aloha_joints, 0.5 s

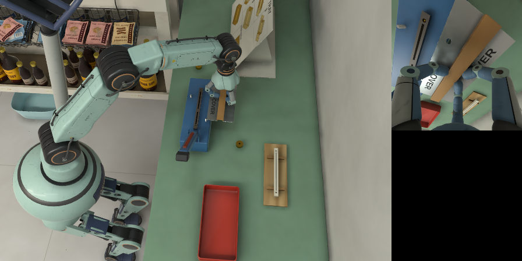R joints -27 26 71 -6 73 31, 501 245 108, -1 -1 -100, 100 -5 0, 24, tips 0 -24 132, 14 12 130, -13 11 131. Torso joints 144. Base. Camera 512 -677 1334, -7 53 -84, 100 8 -4
[-0.470, 0.453, 1.247, -0.102, 1.272, 0.543, 0.17, 0.000, -0.024, 0.132, 0.014, 0.012, 0.130, -0.013, 0.011, 0.131, 0.144, 0.000, 0.000, 0.000]

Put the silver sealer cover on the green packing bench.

[-0.440, 0.669, 1.064, -0.100, 1.228, 0.507, 0.07, 0.000, -0.017, 0.129, 0.012, 0.006, 0.127, -0.012, 0.005, 0.128, 0.144, 0.000, 0.000, 0.000]
